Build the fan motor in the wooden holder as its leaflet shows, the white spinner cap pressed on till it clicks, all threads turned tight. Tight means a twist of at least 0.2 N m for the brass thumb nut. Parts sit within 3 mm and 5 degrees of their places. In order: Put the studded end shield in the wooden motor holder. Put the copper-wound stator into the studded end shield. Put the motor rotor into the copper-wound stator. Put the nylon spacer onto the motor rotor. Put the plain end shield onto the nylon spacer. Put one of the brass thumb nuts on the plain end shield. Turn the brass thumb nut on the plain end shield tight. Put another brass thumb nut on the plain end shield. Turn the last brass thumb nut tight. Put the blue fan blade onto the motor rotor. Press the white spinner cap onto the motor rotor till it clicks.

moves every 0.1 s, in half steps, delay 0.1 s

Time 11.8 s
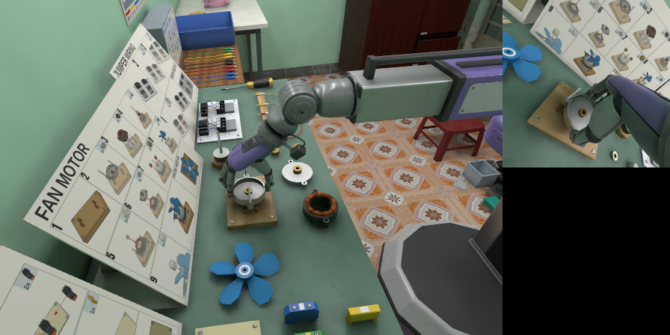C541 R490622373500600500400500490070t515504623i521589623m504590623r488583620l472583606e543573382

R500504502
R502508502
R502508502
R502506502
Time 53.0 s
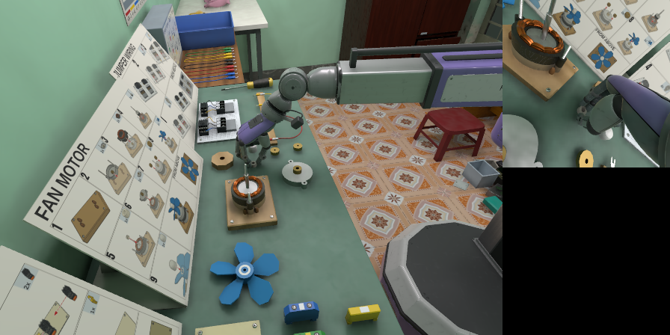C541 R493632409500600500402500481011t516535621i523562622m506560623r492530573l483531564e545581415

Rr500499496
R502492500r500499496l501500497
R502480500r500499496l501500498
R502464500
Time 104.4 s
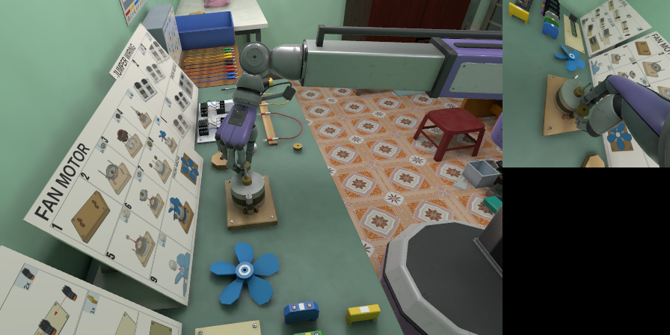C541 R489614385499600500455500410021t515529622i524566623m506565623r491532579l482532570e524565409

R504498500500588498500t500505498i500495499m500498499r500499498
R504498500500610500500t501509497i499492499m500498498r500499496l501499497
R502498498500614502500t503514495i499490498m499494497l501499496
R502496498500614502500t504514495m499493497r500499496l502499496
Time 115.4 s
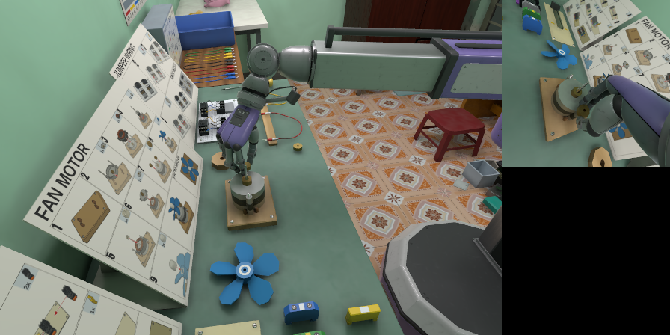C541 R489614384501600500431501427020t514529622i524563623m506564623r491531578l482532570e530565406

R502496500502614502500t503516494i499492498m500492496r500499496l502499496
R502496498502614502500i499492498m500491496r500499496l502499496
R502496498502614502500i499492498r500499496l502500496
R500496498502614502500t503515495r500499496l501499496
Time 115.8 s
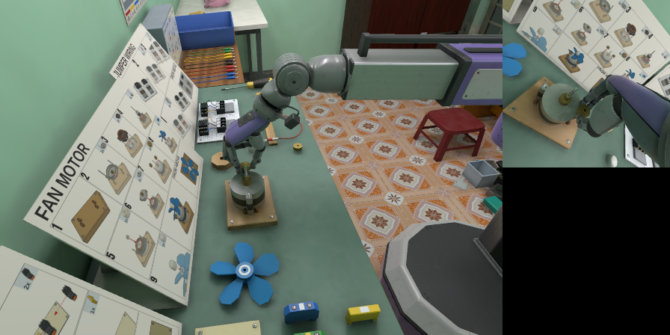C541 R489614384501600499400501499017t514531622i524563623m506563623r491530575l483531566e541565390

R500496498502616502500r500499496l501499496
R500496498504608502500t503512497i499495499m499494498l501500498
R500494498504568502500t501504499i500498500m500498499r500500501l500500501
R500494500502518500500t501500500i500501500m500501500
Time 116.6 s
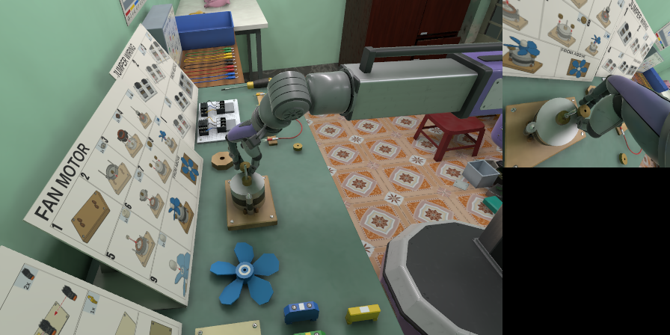C541 R489614384501600500417501556021t514529622i524564623m506565623r492529573l484530563e539565376

R502496504498386502500t500496500i500504500m500504500
R502496504498388502500
R502496504498386502500t500499500i500503500m500503500r500501501l500500502
R500498504496386500500t501503500i499497500m500497500r500502505l499501508
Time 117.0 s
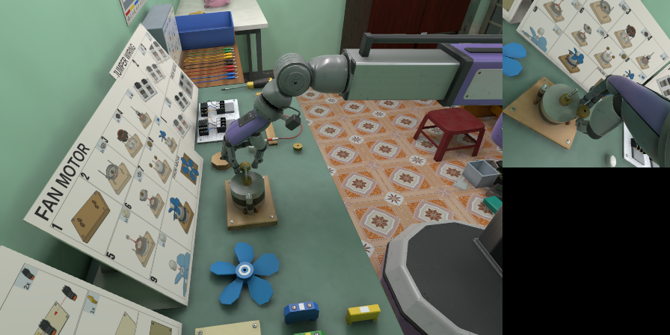C541 R489614384501600501402501480028t514525622i525567623m506569623r492529573l483531563e541565394

R500500502496386500500t501506500i499494500m500494500
R500500502496394500500t501506500
R500498502498430500500t501505500i500496499m500495500
R500498504498476498500t500504499m500498499
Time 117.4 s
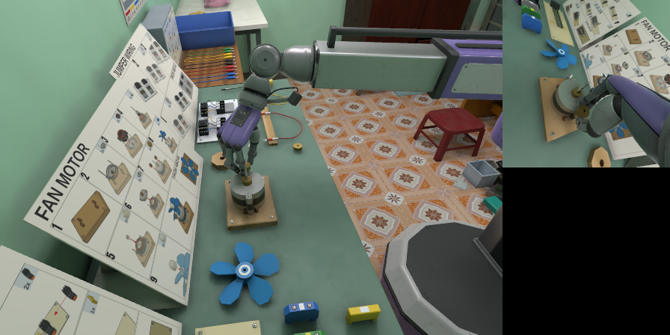C541 R489614384499600501445500417021t515528622i524564623m506564623r492531578l482532570e527565408

R502498500498538498500t500510497i499495499m500497498r500499497l500500498
R502498500500588498500t500513495i499492498m500495497r500499496l501499496
R504498500500610500500t500512496i499494499m500496498l502499496
R502498500500614502500t502512496i499494499m499494498r500499496l502500496
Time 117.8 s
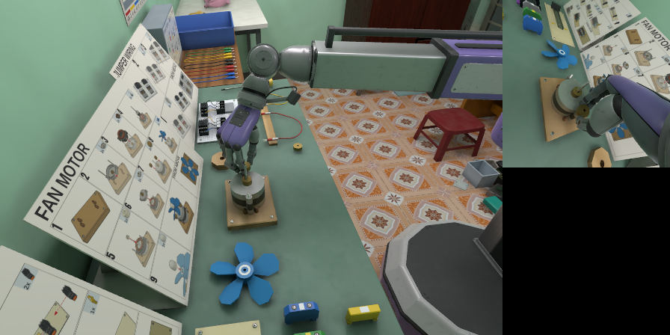C541 R489614384501600500431501427019t514530622i524563623m507564623r492531577l482532568e530565406

R502496500500614502500t503513496i498493499m499493498r500499496l502500496
R502496498502614502500t504514495r500499496l501499496
R502498498502614502500r500499496l500499496
R500498498502614500500r500499496l500499496
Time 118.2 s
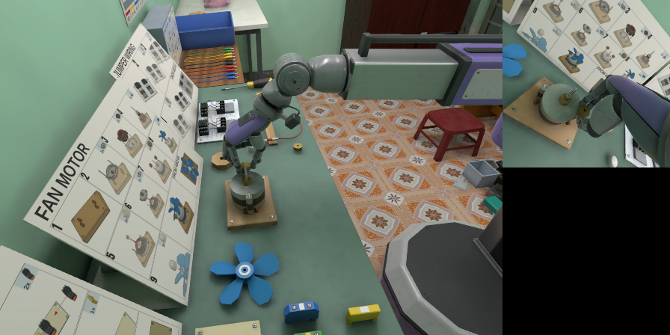C541 R489614384501600499400501500018t514530622i524562623m506564623r492530573l484531563e542566390

R500496500502614500500m500493497r500499496
R500496500504606500500t503511497i499495499m500495498
R500496500504568500500t501504499i500498500m500498499r500500501l500500501
R500496500502518500500t500500499i500501500m500501500r500501502l500500502
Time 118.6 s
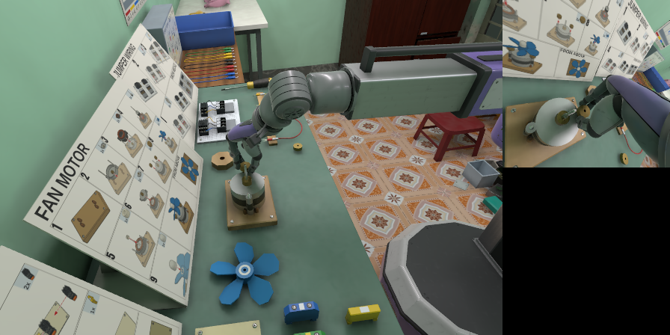C541 R489614384500600499429501570018t514530622i523562623m506563623r492528569l484530559e536565373

R502496500500458500500t500499500
R504496502500414500500i500502500m500501500
R504496504500394500500t500499500m500501500
R502496504500388500500t500497500i500503500m500503500
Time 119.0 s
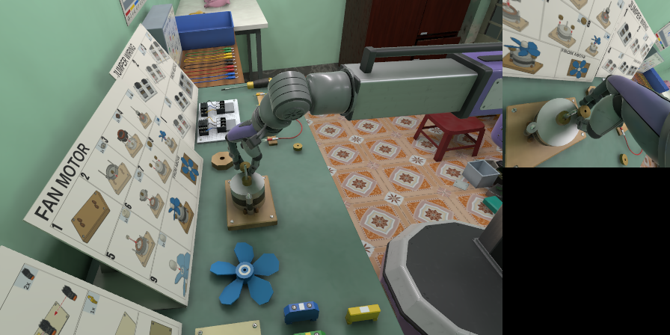C541 R489614384500600500417500556021t514528622i524564623m506565623r492529571l484530561e539565376

R502496502500386500500t501496500i500507500m500505500r500500502l500500503
R502496504498386502500t501498500i500507499m500504500r500501503l499501505
R502498504496386502500i500504499
R500498504496388500500t501502500i500493499m500497500r499502505l499503508
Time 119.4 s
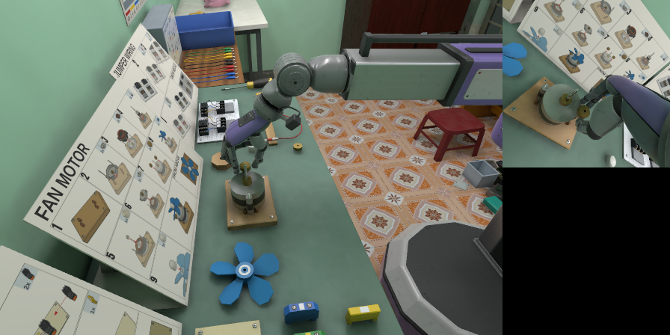C541 R489613384501600501402501479030t514525622i524570624m506570623r492529573l483530563e541565394

R500498502498386500500t501505500i500495500m500495500
R500500502498394500500i500493500m500495500
R500500502498430500500t500504500m500495500
R500498502498476498500t500501500i500499500m500499500l500500501
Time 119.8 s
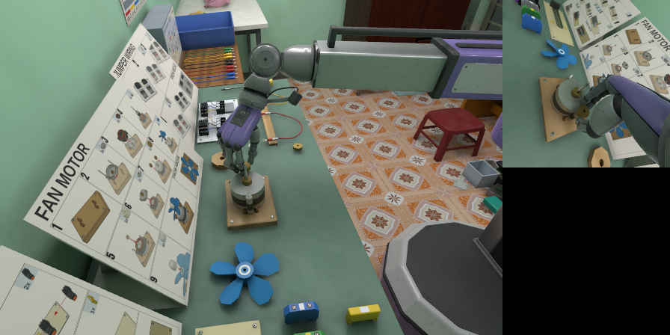C541 R489614384499600501445501417023t515528622i524565623m506566623r491532578l482532570e527565408

R502498502498538498500t500505498i499498499m500498498r500499498l501500499
R502498500498588498500t501511497i499495499m500496498r500499496l501499496
R504498500500612500500t502514495i499493498m500494497l502499496
R504496498500614502500t503513496m500495498r500499496l502499496
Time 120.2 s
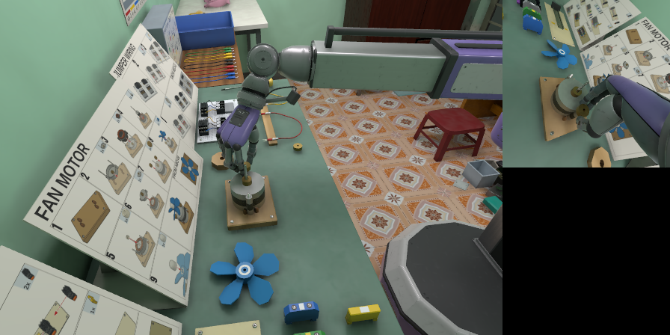C541 R489614385501600500431501427019t514529621i523564623m506563622r491531577l482532569e530565406

R502496498502614502500t503513496i499492498m500494498r500499496l502500496
R502496496502614502500r500499496l501499496
R502496496502614502500t504513496r500499496l501499496
R500496496502616502500r500499496l500499496
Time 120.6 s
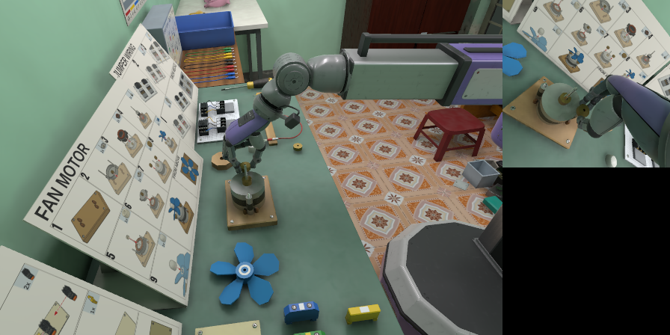C541 R489614385501600499400501499018t513530621i524563622m506562622r491530573l484531563e541565391

R500496496502614502500
R498496496502606502500t504510497i499495499m500496499r500500497
R498496498502568500500t501504499i500498500m500499500r500500501l500500501
R498496498502518500500t500499500i500501500m500501500l500500502
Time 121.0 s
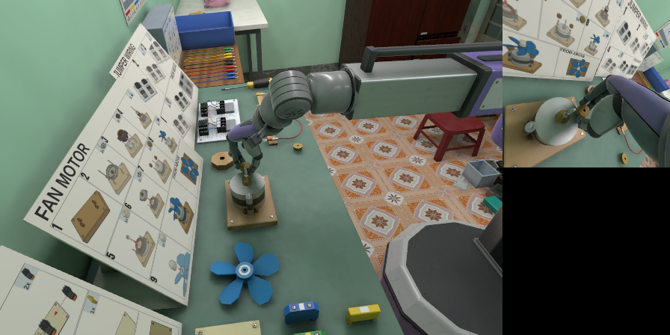C541 R489614384500600499429501570018t513530621i524563623m506563622r491529569l483530559e537565373

R500496500502458500500
R502496500500414500500i500502500
R504496502500392500500t501499500m500500499
R502496504500388500500t500497500i500503500m500503500
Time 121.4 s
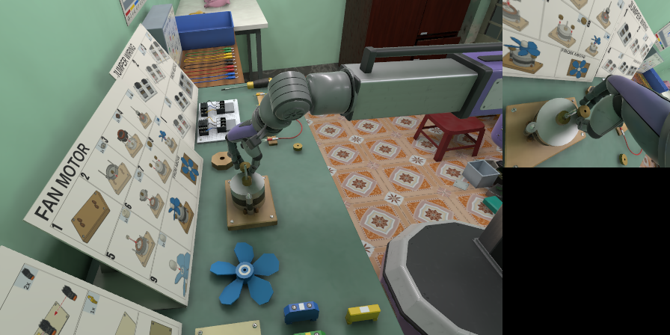C541 R489614384500600500417500556022t513528622i524565623m506565623r491529571l483530561e539565376

R502496502498388502500t500497500
R502496504498386502500m500502500
R500498504498386500500t501499500i500502500m500502500r500501503l500501505
R500498504498388500500t502501500i500501500m500501500
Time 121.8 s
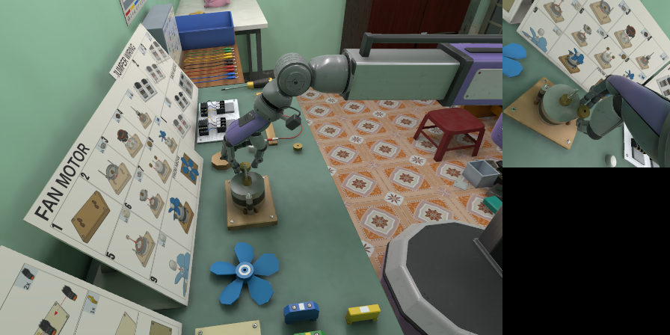C541 R489613384500600501402501480027t513526621i524568623m506568622r491529571l483530561e541565394

R500500502496388500500r500502504l499501504
R500500502496392500500r500501503l499500503
R500498502496430500500r500501503l499500503
R500496504498472498500l500501505
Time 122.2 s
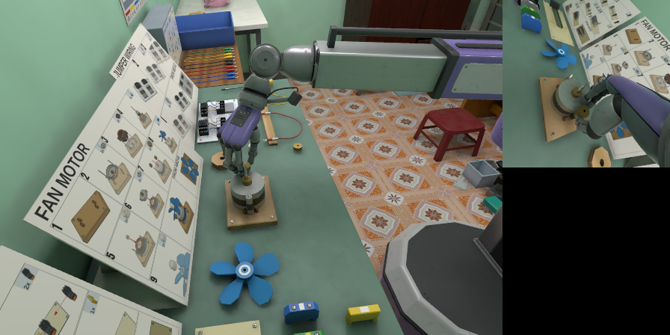C541 R489614384500600501445500416027t515527621i524569623m506569622r491531576l482531566e527565408

R504498502
R502498500
hold
Rt500502500i500498500m500498500l500501501
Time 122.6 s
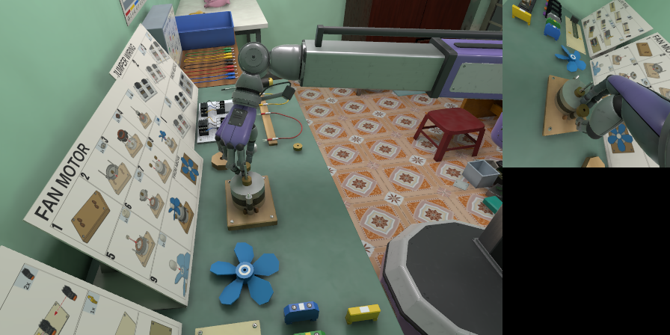C541 R489614385500600500456500410027t515527621i524569623m506569622r491531578l482532570e523565410

Rt500504500i500497500m500496500
R504498500500524500500i500497500
R504498500500566500500t500503500i500497500m500496500
R504498500500600502500t500498500i500497500m500496500
R504498500500614502500i500496500
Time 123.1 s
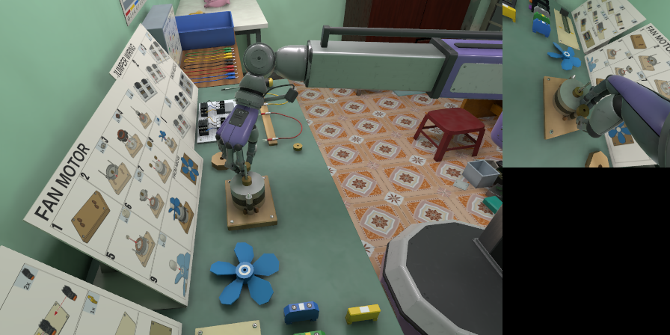C541 R489614384501600500439501421021t514529622i524565623m506565622r491532578l482532570e528565407

R502496498502616502500t501502500i499500500m501500500
R502496500502614502500t501508498i499499499m500497498r500499498l500500499
R502496500502614502500t502514496i499496498m500494497r500499496l501499496
R502498500502614502500t503515495i499493498m499492497
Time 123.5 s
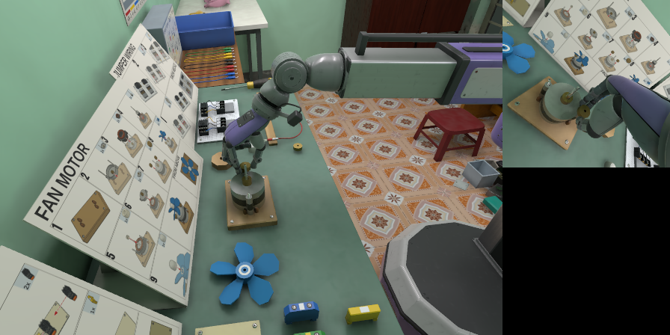C541 R489614384501600499401501490021t514529622i523564623m507565623r491531578l482532570e541565392

R500496498502614502500r500499496l502499496
R500496498504614502500t503513496r500499496l502500496
R500496500504590500500t502506498i500497499m500497499r500500499l501500499
R500496500502546500500t500499500i500500499m501500500r500501502l499500502
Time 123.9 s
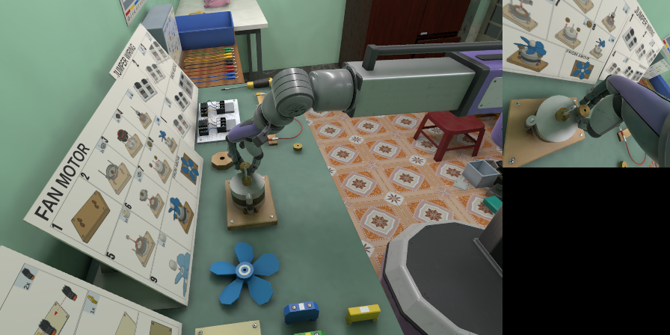C541 R489614384500600499423501564018t514531621i523564622m506564622r492530574l483531565e538566374

R500496500502488500500i500501500m500501500r500501502
R502494502500434500500t500499500i500501500
R502494502500400500500m500501500
R504496502500388500500t500499500i500501500m500501499
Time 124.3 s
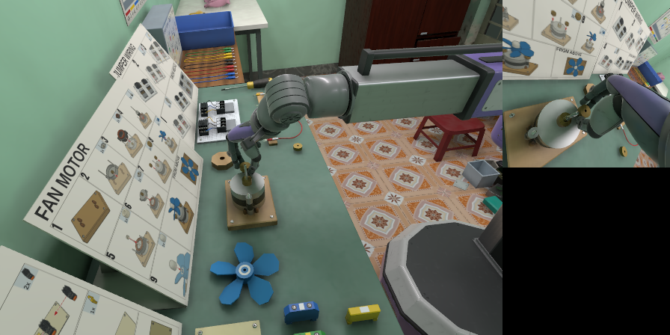C541 R489614384501600500423500563022t513529621i524565622m506566623r492531575l482531566e538565374

R502498502498386502500t500498500i500502500m501502499
R502496504498388502500i500501500
R500496506498386502500i500499500m500501500
R500498504498386500500t501499500i500500501m500502500r500500501l500501502
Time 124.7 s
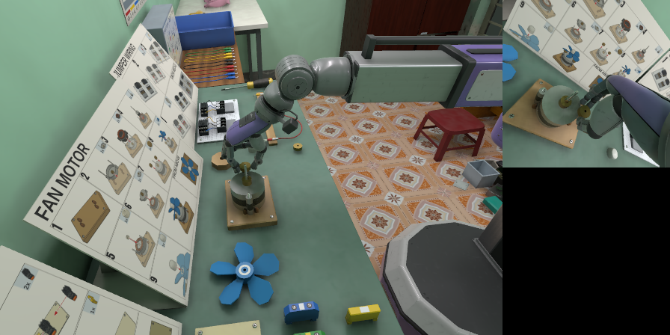C541 R489614384501600501401501490025t513528621i524567622m507568622r492531575l482531567e541565391

R500498504496386500500t502503501i500501501m499498501r500500503l500501504
R500500502496388500500t502504501i500498501m500497501
R500498504496410500500i500495500
R500498502498450498500t500501500i500494499m500495500
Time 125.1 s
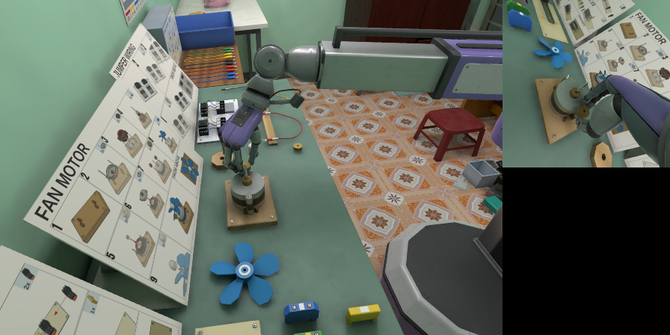C541 R489614384500600501438501422024t515528622i524567623m506567623r492531578l482532570e529565407

R502498502498508498500t500504499i500498500m500499500
R502500500498566498500t500509497i499496499m500497498r500500497l501500499
R504498500500602500500t501516495i499494499m500495498r500499496l501499496
R504498500500614500500t502516494i499492498m500494497r500499496l502499496
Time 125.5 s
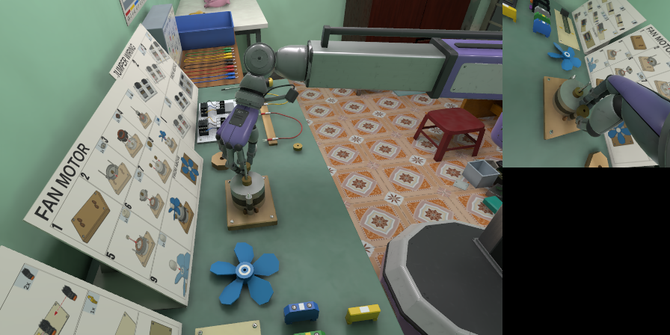C541 R489614384501600500439500421020t515529622i524564623m506564623r492531578l482532570e528565407

R502498500500614502500t503516495i499491498m499493498r500499496l502499496
R502496498502614502500t504515495r500499496l502500496
R500496498502614502500i498491498r500499496l501499496
R500496498502614502500t505514495r500499496l501499496
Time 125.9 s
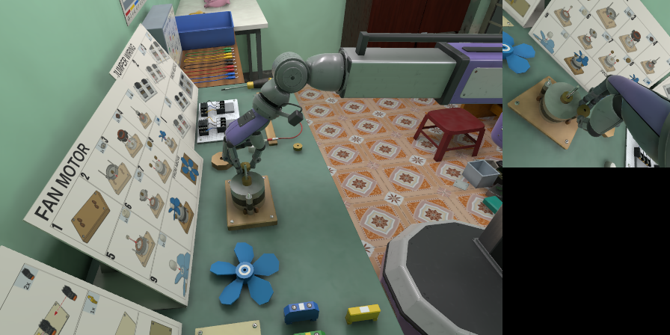C541 R489614384501600499401501489017t514532622i525563623m506564623r492530574l484531565e541566393

R500498500502614500500t505515495r500499496l500499496
R500498500502614500500r500499496
R500496500504590500500t502507498i499495499m500497499r500500499l500501500
Rt499500500i500499500m500501500r500501502l500500502
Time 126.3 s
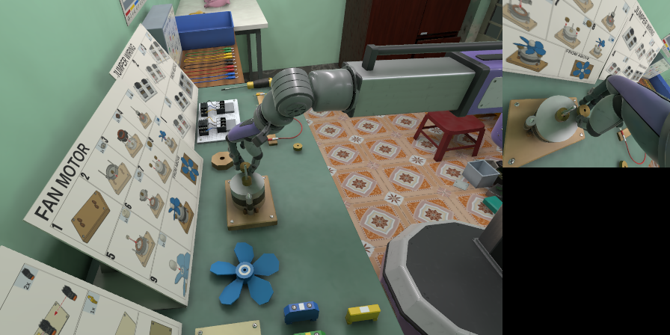C541 R489614384500600499423501564017t515531622i524563623m505563623r492529569l484530560e538565374

R500496500502486500500t499499500i500501500
R502496502500434500500t500499500m500501500
R502496502500402500500i500501500
R502496502500390500500t500499500i500502500m500501500
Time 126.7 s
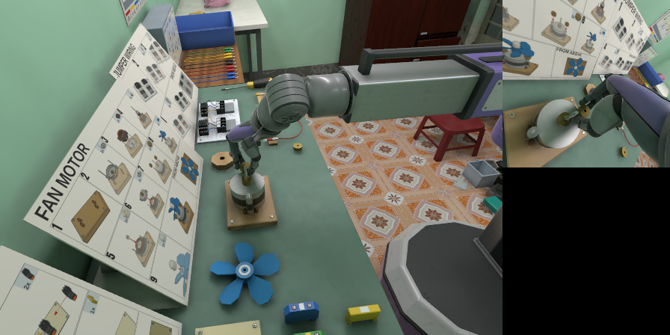C541 R489614384500600500422500563021t514529622i524564623m505566623r492530571l483530561e538565374

R502496504498386500500t500495500i500505500m500505500l500500501
R502496504498386502500t501495500i500505500r499501503l500500503
R502496504498388502500t501496500m501503500l499502505
R500498504498388500500t501499500r499500504l499502505
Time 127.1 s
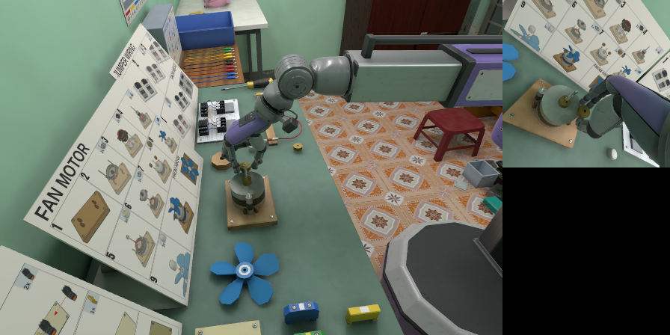C541 R489613384501600501401501489028t514526622i524568623m505570623r492530572l483530562e541565392

R500500504496388500500t500502500i499499500m501498500r500501503
R500500502496386500500t500502500r500501503l500501502
R500498502496408500500l500501502
R500498502498452498500l500501504
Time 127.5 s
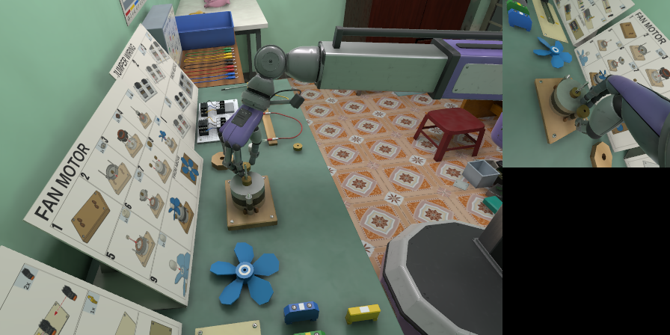C541 R489614384499600501438500421028t515526622i524569623m506569623r491531577l482531567e529565407

hold
Rl500500502
hold
Rt500502500i500496500m500497500
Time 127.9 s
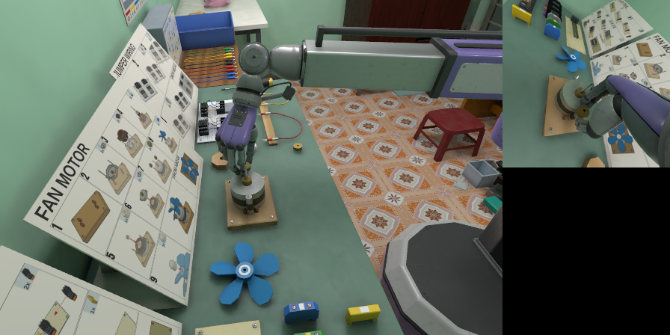C541 R489614384500600500456500410027t515526622i523568623m507568623r491532578l482532570e523565409

Rt500505500i500493500m500494500
R502498502500504500500t500505500
R502498502500532500500t500502500m500495500
R502498500500562500500t501507497i500496499m500497498r500499499
